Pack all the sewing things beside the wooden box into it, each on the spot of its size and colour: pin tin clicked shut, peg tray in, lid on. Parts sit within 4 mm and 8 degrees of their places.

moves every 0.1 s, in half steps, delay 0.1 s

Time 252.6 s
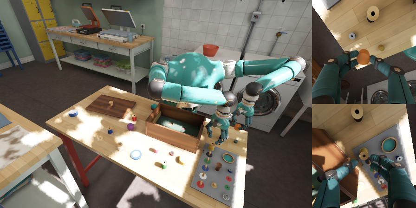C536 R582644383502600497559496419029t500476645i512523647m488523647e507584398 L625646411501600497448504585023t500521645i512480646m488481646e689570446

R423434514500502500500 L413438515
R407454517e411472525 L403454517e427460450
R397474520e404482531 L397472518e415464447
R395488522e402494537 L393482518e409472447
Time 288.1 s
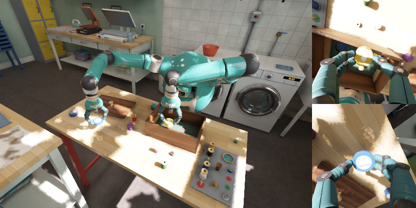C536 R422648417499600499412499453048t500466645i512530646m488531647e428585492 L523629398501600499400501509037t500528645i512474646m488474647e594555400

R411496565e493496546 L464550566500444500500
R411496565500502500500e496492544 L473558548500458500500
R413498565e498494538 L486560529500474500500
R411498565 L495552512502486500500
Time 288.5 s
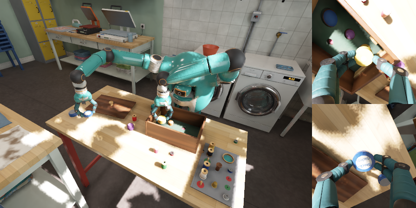C536 R402647432499600499411499455048t500466645i512530646m488531647e427584503 L515639412502600500405501470037t500528645i512474646m488474647e583553405

R411496565500502502500 L496534504
R411502565 L500526500
R413506565502502500500 L500516500
R425510556502502500500 L500508500
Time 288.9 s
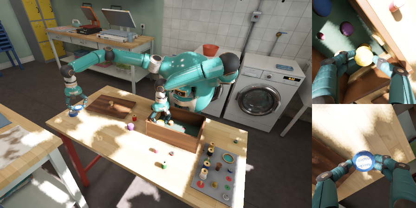C536 R383647446499600499410498456048t500466645i512530646m488531647e426585508 L514648413502600500407502464037t500528645i512474646m488474647e579557404

R440514543
R460518528
R475520517
R488520507
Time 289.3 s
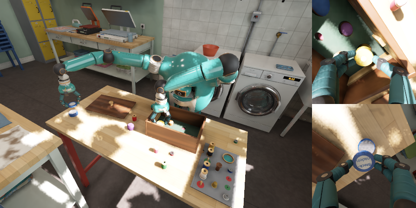C536 R369650456499600500410499457048t500466645i512530646m488531647e425588506 L514649413502600501407502464037t500528645i512474646m488474647e579557404

R496516502
R500508500
hold
R500500500498502500500
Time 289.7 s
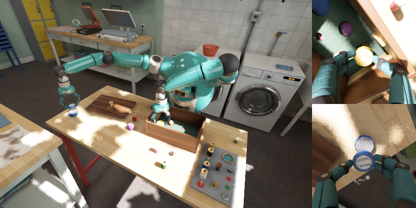C536 R368654457499600500410499457048t500466645i512530646m488531647e425590505 L514649413502600501407502464037t500528645i512474646m488474647e579557404

hold
R500500500500500500500
hold
hold
R505506484 L500516502
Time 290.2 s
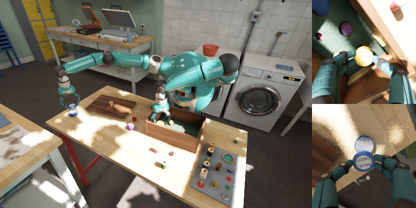C536 R368654457499600499410499457048t500466645i512530646m488531647e425590506 L514649413502600501407502464037t500528645i512474646m488474647e579557404

R510512467 L498530502
R512514463 L498534500
R510512469 L500528500
R507512484 L500522500498500500500
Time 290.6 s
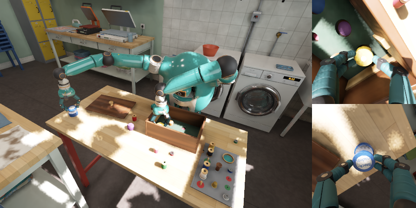C536 R369656452499600499410499457048t500466645i512530646m488531647e425591502 L513654414502600501407502464037t500528645i512474646m488474647e577560404

R504514494 L500516500
R500512500 L500512500
R500508500 L500508500
R500504500 L500504500
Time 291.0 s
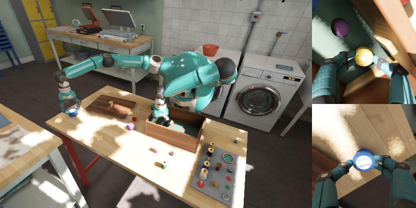C536 R370658449499600499410499457048t500466645i512530646m488531647e426592500 L514657413502600500407502464037t500528645i512474646m488474647e576562403

hold
hold
Rt500509498i500494499m500493498e500496498 Lt500492498i500506499m500506498
R500502500t500503500i500498500m500498500 L500502500t500497500i500502500m500502500
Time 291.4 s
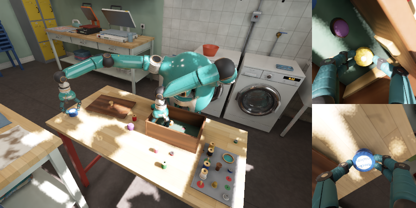C536 R370659449499600499410499457048t500466645i512530646m488531647e425592500 L514658413502600500407502464037t500528645i512474646m488474647e576562403

Rt500499500i500501500m500501500 Lt500501500i500499500m500499500
R500498502t500498500i500502500m500502500 L500498500t500502500i500498500m500498500
R500484500t500497500i500503500m500503500 L500480500t500503500i500497500m500497500
R500472500 L500460500t500503500i500496500m500496500
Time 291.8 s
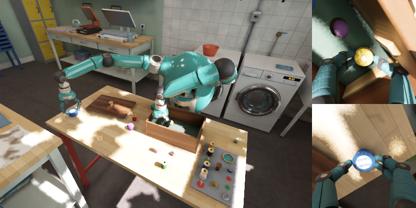C536 R370658449499600499410499457052t500463645i512532647m488533647e426592500 L514658413502600500407502464041t500530645i512472647m488472647e576562403

R500478500t500499500i500503500m500503500 L500438498m500496500
L500424494
R500500500i500502500 L501410480500504500500t500501500e529464508
L502406462500508500500i500499500e532468506
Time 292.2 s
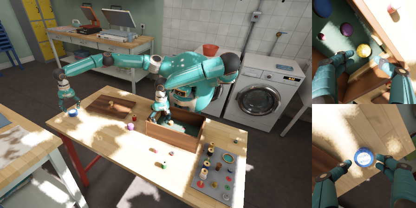C536 R370655449499600499410499457056t500462645i512535646m488536647e426591501 L514644413502600500407501465047t500533645i512469647m488468647e580556404

Ri500501500 L502422436502514500500e528490494
L505452412502520500500
L506486397500522500500
L506514393500524500500
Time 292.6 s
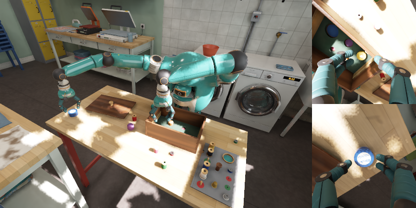C536 R370655450499600499410499457057t500462645i512536646m488536647e426591501 L515629397501600500403501476048t500533645i512468647m488468647e586554403

L506534393500524498500
L504542398498522500500
L504548400498522500500
L505550404500522500500
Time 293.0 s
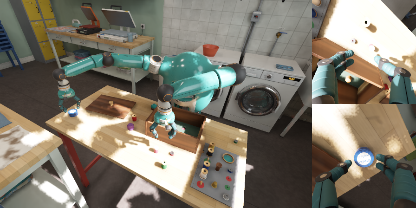C536 R370655450499600499410499457057t500462645i512536646m488536647e426591501 L516636374502600500400502493048t500533645i512468647m488468647e585565397

L503550418500518500500
L504546434498514500500
L502538458498510500500
L501530478498506500500
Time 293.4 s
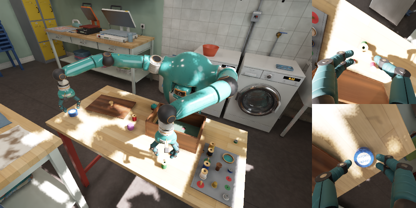C536 R370655449499600499410499457057t500462645i512536646m488536647e426591501 L517647357502600500400502505048t500533645i512468647m488468647e580578394

L499522490
L500516496
L500510500
hold
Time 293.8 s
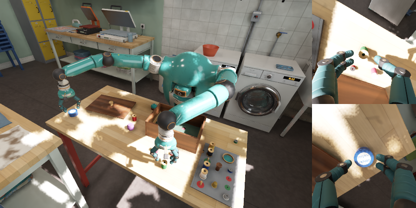C536 R370655450499600499410499457057t500462645i512536646m488536647e426591501 L517651355503600500400503507048t500533645i512468647m488468647e579582394

hold
hold
hold
R502502500t500508500i500492500m500491500 L500516500t500495500i500505500m500505500
R502502502t500512500i500488500m500488500 L500532500e492508500
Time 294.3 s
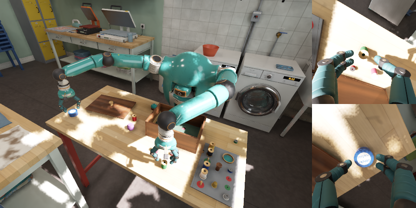C536 R370655449499600499410499457056t500462645i512536646m488536647e426591501 L517651355502600500400502507048t500533645i512468647m488468647e579582394

R500502502t500512500i500488500m500488500 L500534500t500495500i500505500m500505500e494512500
R500504502t500501500i500499500m500498500 L500524500t500495500i500505500m500505500
Rt500505499i500496499m500496499 L500522500t500495500i500505500m500505500
R500504500t500502500i500499500m500499500 L500518500t500495500i500505500m500505500
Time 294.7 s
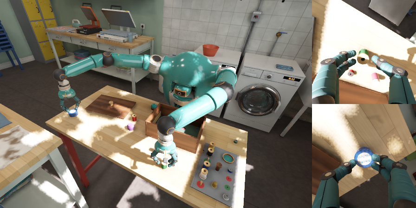C536 R371656450499600499410499457036t500472645i512526647m488526647e426591501 L517658355502600500400502507035t500526645i512475647m488474647e578585394

R500508498t500505499i500496499m500496499 L500508500t500495500i500505500m500505500
R500512500t500507498i500494499m500494498 Lt500495500i500505500m500505500
R500514500t500500501i500500501m500499500 Lt500495500i500505500m500505500
R500516500t500503500i500498500m500498500 Lt500495500i500505500m500505500
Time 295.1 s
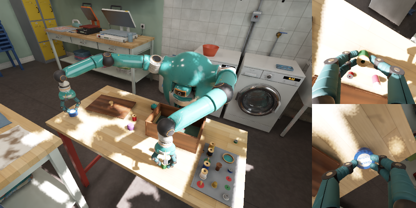C536 R371658450499600499410499457025t500479644i512521646m488521645e426591501 L517660355502600500400502507023t500520645i512480647m488480647e578586393

R500518500t500506498i500496499m500495499 Lt500499500i500502500m500505500
R500524500t500508498i500493499m500493499 L500498498t500497499i500502499m500502499
R500528500 L506482500t500493497i500505498m500504498
R500528500m500494499 L516462501t500489495i500508497m500507497
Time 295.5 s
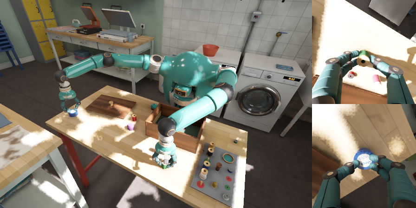C536 R370658450498600498410498457019t500482643i512519645m488519645e425592501 L518659355502600500400502507020t500519646i512482647m488483647e578586393

R502528502 L544450506
R502526502t500503500i500497500m500496500 L573450510t500490496i500508497
R500516500t500502500m500498500 L591458511i500509497m500508497
R500506500t500500501i500497500m500501501 L599468513
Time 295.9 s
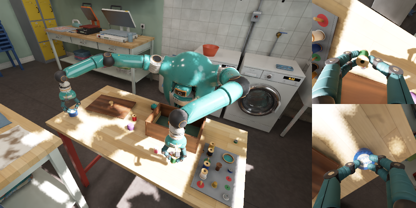C536 R371658450498600498409498458016t500484643i512520645m488515645e425592501 L530649357502600499400502507018t500517645i512482646m488483646e590576391

R500504500t500499501i500498500m500502501 L601476514e602460500
Rt500498501i500499501m500503501 L603480516e601464508
Ri500500501m500503501 L605486516e599474513
Rt500497502m500504501 L601492514
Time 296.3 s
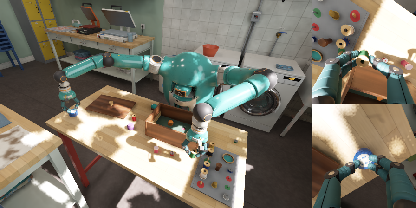C536 R370658450499600499410498457017t500483644i512519646m488516645e425592501 L553644360502600499400502507017t500517645i512482646m488483646e614567391

Ri500501501 L587504513
Rt500497502 L569514510
Rt500496501 L542522506
L522526503
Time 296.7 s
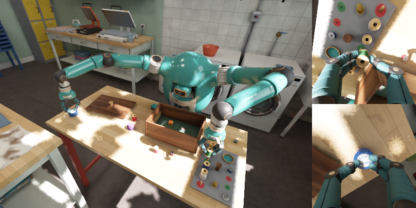C536 R371658450499600499410498457019t500483644i512519646m488519646e425592501 L570646363502600499400502507017t500517645i512482646m488483646e632566394

L508522502
L500516500
L498508498
hold
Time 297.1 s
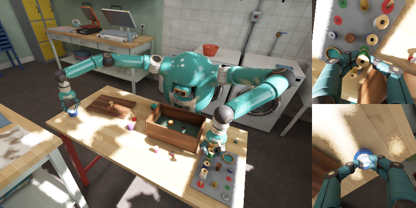C536 R370658450499600499410498457020t500482644i512519646m488519646e425592501 L572650363502600500400502507017t500517645i512482646m488483646e634568394

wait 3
R500504502t500495502i500503501m500503501 L500502500
R500498502t500489502i500510501m500510501 L498504500
R500494500t500482501i500516501m500516501 L498506502500500498500
R500490500t500483500i500516500m500516500
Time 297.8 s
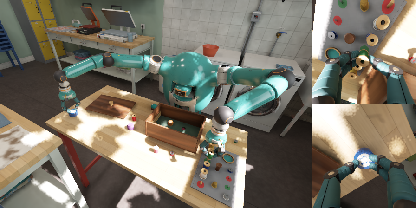C536 R371658450499600499410499457026t500478645i512522647m488522647e425592501 L572650363502600500400502507017t500517645i512482646m488483646e634568394

R500492500 L500506502
Rt500495500 L500508500
L500510500
R500500500 L500510500
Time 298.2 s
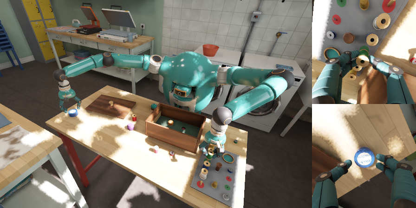C536 R371656450499600499410499457058t500462645i512537647m488537647e426591501 L572652363503600500400503507017t500517645i512482646m488483646e634568393

R500502500 L500510500
R500506500 L500508500
R500510500 L500506500
R500512500 L500506500
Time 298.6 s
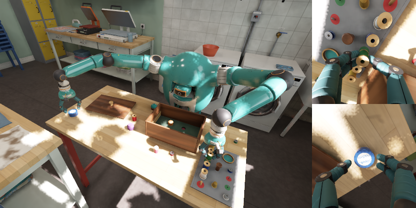C536 R370657450499600499410499457059t500461646i512538647m488538647e426591501 L572654363503600500400503507017t500517645i512482646m488483646e633569393

R502512498 L500506500
R502512498 L500506500
R500510500 L500508500
R498508500 L500510500
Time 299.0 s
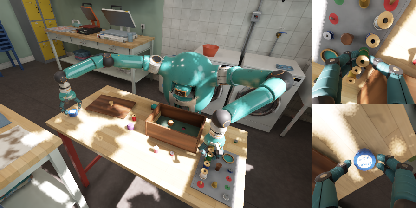C536 R371659450499600499410499457059t500461646i512538647m488538647e425592501 L572655363503600500400503507017t500517645i512482646m488483646e633570393

L500510500
R500500500 L500510500
L500510500
L500510500
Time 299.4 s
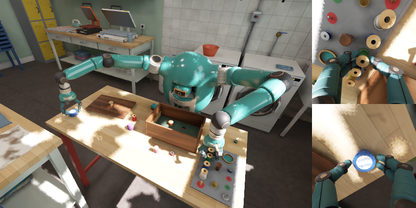C536 R371660449499600499410499457059t500461646i512538647m488538647e425593501 L572657363503600500400503507017t500517645i512482646m488483646e633571392

L500510500
hold
Le498494502
Re502492500
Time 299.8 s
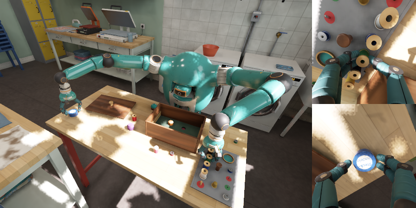C536 R371660449499600499410499457059t500461646i512538647m488538647e425593501 L572659363503600500400503507017t500517645i512482646m488483646e632571392

hold
L500500500
hold
hold
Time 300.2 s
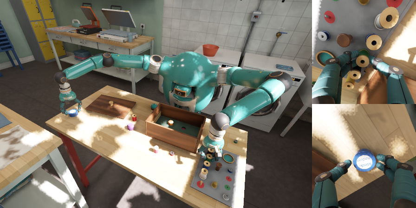C536 R371660450499600499410499457059t500461646i512538647m488538647e426592501 L572659363503600500400503507017t500517645i512482646m488483646e632570392

R500502500t500505500i500495500m500495500 L500502500t500495499i500505498m500504499
Lt500499500i500501500m500501500
R500502500t500505500i500495500m500495500 Lt500501500i500499500m500499500
Rt500505500i500495500m500495500 L500500500t500502499i500497500m500497500
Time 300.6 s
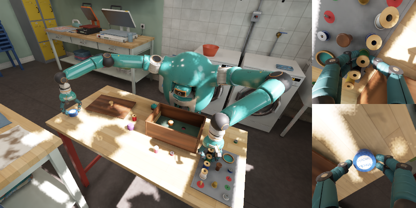C536 R371660450499600499410499457053t500465646i512535647m488535647e426592500 L572659363503600500400503507018t500518645i512482646m488483646e632571392

Rt500501500i500499500m500499500 L500490500t500503500i500496500m500496500
R502496500t500505499i500497499m500497499 L500476500t500507500i500492500m500492500
R510480495t500509498i500494499m500494499 L500464500t500510500i500491500m500490500
R522458491t500512497i500491498m500491498 L500456500t500508500
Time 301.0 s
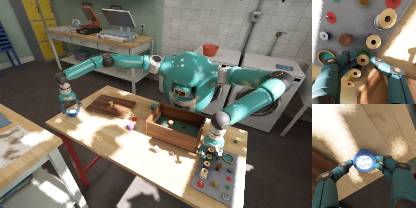C536 R371660449499600499410499457050t500466646i512533647m488534647e426592501 L572656363503600500400503507027t500522645i512478646m488479646e632570392

R543436484 L494444502
R559422477t500511497i500490498m500490498 L484432509
R569418472t500511498 L465428522500502500500
R572420470502500498500 L444434535e464464508
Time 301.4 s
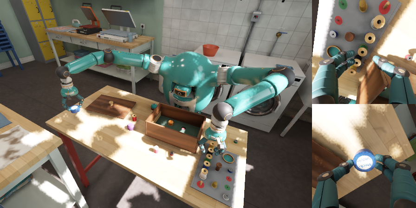C536 R379648446499600499410498457048t500467645i512532646m488533646e426586506 L570644364503600499400503507042t500530645i512471646m488471646e634565394

R574422470 L426448544500504500500e446466505
R574428470 L419462549500504500500e438472503
R569440472 L415476551500504500500
R561454475500500498500 L411484553500506500500
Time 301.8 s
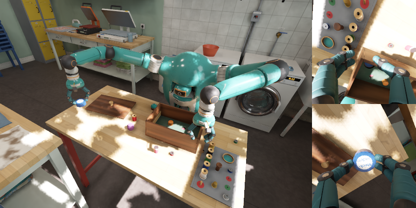C536 R395631440499600500410499457048t500467645i512532646m488533646e427580508 L556633373503600499401503510042t500530645i512471646m488471646e623559396

R543484482 L411492555
R527508488 L411496555500504500500
R514518495 L411498553500506500500e419494513
R502516500 L413500553e419496517
